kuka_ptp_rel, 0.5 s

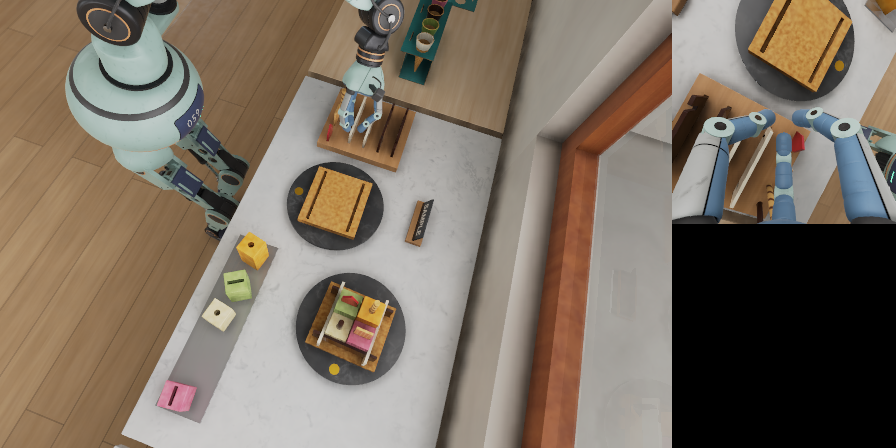R joints -15 33 94 -34 58 -144, 504 24 947, 0 -45 -89, -100 0 0, 22, tips 0 -19 146, 16 9 146, -16 9 146. Torso joints 281. Base. Camera 599 -592 1734, -6 41 -91, 95 30 7

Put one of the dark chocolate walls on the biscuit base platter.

PTP_REL {A1 0.06, A2 -0.22, A3 0.32, A4 -0.04, A5 -0.18, A6 0.04}
GRIP(22.2)
SET_base({forward 45.5, left 69.6, turn_left -1.43})
